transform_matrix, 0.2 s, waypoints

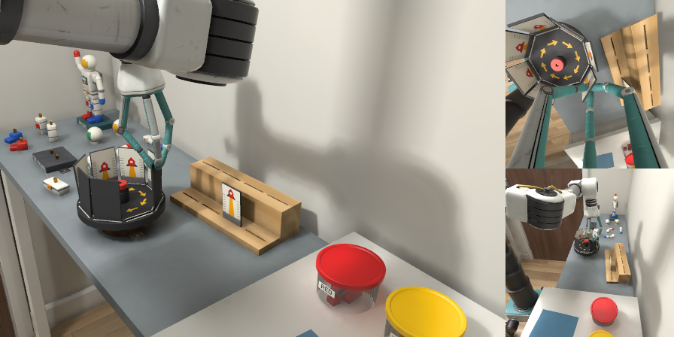R 539 86 147, 6 -12 -99, 58 -80 13, 0, tips 0 -8 199, 5 3 199, -3 3 200. Base. Camera 28 -644 583, 65 61 -45, 69 -72 4
matrix: 0.809 0.584 0.063 0.539 0.587 -0.801 -0.118 0.086 -0.018 0.132 -0.991 0.147; gripper: 0.000; thumb: 0.000 -0.008 0.199; index: 0.005 0.003 0.199; middle: -0.003 0.003 0.200
base: 0.000 0.000 0.000

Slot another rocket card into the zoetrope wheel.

matrix: 0.810 0.583 0.064 0.539 0.587 -0.801 -0.118 0.086 -0.018 0.133 -0.991 0.140; gripper: 0.018; thumb: 0.000 0.009 0.193; index: -0.015 -0.008 0.189; middle: 0.018 -0.011 0.188
